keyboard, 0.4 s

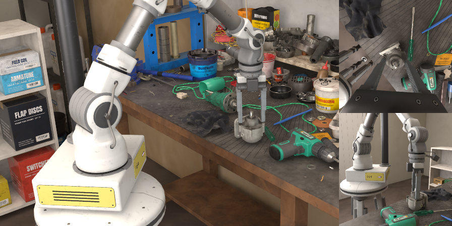R 202 642 1485, 0 100 0, 100 0 -2, 56. Camera 716, -3 38 92, 100 7 0

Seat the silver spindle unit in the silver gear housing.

> r52
